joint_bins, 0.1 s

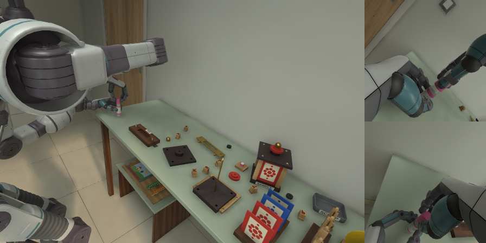R joints 114 0 -109 95 -114 99 -42, 642 180 125, 0 0 -100, 74 -67 0, 16, tips 22 38 153, 34 73 154, 8 76 154. L joints 17 14 10 105 85 -53 16, 637 188 57, 16 -97 -18, -99 -17 1, 20, tips 22 -37 153, 34 -78 154, 8 -78 154. Torso joints 482. Base. Camera -213 -753 649, 78 41 -47, 51 -86 10

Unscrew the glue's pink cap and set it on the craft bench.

128 128 128 128 128 128 128 6 129 121 130 129 132 129 127 131 129 128 128 128 128 128 128 128 13 128 128 128 128 128 128 128 128 128 128 128 128 128
